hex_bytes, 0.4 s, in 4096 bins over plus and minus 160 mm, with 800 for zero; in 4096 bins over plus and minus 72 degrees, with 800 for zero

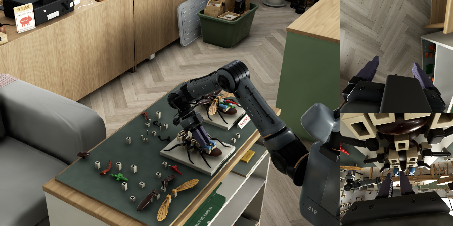R 166 1174 1632, 54 71 -46, 55 12 83, 23. L 196 1404 930, 0 100 0, -55 0 84, 94. Base. Camera 2110, 1 54 84, 100 -2 0

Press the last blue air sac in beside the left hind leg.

7787F578B7C9867732FFF800800800800800800000800800800
